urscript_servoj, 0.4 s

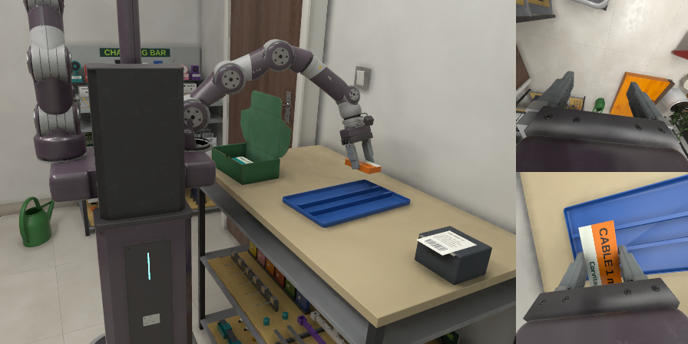R joints 103 45 7 72 -27 45 -93, -132 -714 116, -37 -15 -92, -16 98 -9, 55. L joints -1 -14 17 130 -2 38 6, 318 189 195, 14 2 -99, -7 100 1, 94. Torso joints 692. Base. Camera -1203 133 544, 86 -38 -34, -39 -92 4
servoj([1.7898, 0.7858, 0.1252, 1.2593, -0.4764, 0.7904, -1.6251]) # right
rq_move(105) # right
servoj([-0.0110, -0.2391, 0.2941, 2.2718, -0.0378, 0.6710, 0.1110]) # left
rq_move(0) # left
set_torso([0.692])
set_base([0.000, 0.000, 0.0000])

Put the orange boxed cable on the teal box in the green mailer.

servoj([1.7791, 0.4100, 0.2883, 1.7045, -0.6048, 0.6197, -1.4531]) # right
rq_move(113) # right
servoj([-0.0121, -0.2394, 0.2939, 2.2717, -0.0371, 0.6716, 0.1115]) # left
set_base([0.000, 0.000, 0.0004])
